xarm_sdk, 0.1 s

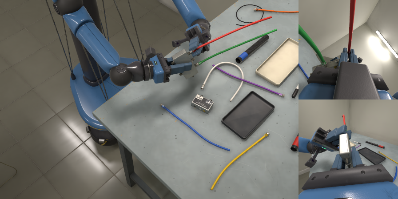R 562 -128 174, 60 80 -7, 80 -59 12, 24. L 573 -102 224, 37 -84 40, -69 4 72, 10. Base. Camera 876 -720 932, -35 44 -83, 79 61 -1
right.set_servo_cartesian([561.6, -127.7, 173.5, 117.9, -82.0, 115.5])
right.set_gripper_position(217)
left.set_servo_cartesian([572.8, -102.0, 224.0, 60.7, -34.5, 41.6])
left.set_gripper_position(94)
base.move(0.0, 0.0, 0.0)

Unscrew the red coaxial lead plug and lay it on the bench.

right.set_servo_cartesian([561.7, -127.8, 173.4, 118.4, -82.1, 114.9])
right.set_gripper_position(8)
left.set_servo_cartesian([572.7, -102.6, 223.7, 64.2, -33.5, 40.9])
left.set_gripper_position(0)
base.move(0.0, 0.2, 0.0)
